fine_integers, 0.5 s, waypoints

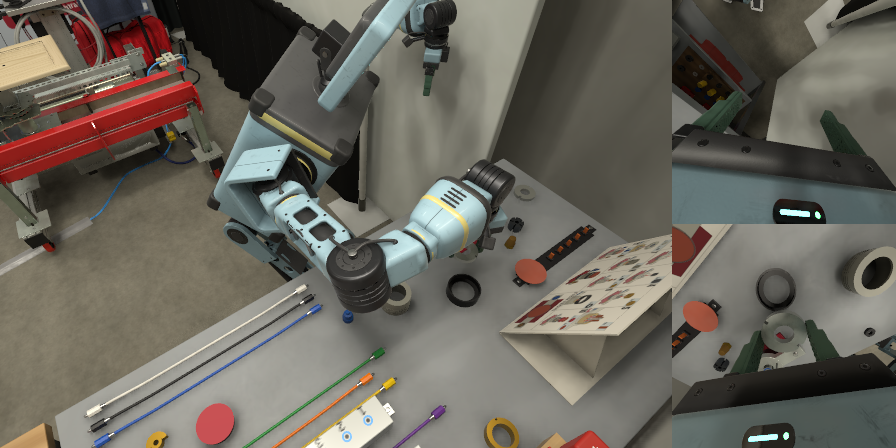R 502 -233 138, 0 0 -100, -90 -43 0, 58. L 338 382 179, 0 0 -100, 0 100 0, 110. Base. Camera 388 -827 884, -20 61 -77, 96 27 -4
50182,-23268,13800,-26601,16699,-11,5844,33770,38159,17923,-38,-31384,-17,11000,0,0,0

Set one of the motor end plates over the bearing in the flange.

50680,-12338,15994,-31275,3345,-22,4849,33774,38173,17894,-44,-31358,151,11000,-11,-1,2
